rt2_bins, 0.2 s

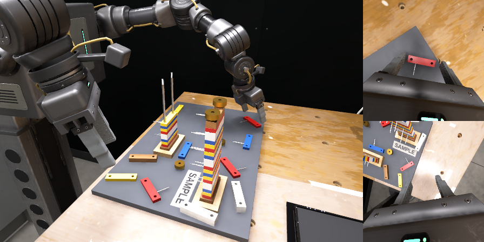R 424 -347 218, 27 13 -95, 44 -90 0, 60. L 706 165 55, 35 25 -90, 59 -81 0, 89. Base. Camera 612 -628 436, -19 86 -48, 98 21 -1

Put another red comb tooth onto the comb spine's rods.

0 128 128 128 128 128 128 117 128 128 118 128 128 128 49 128 128 128
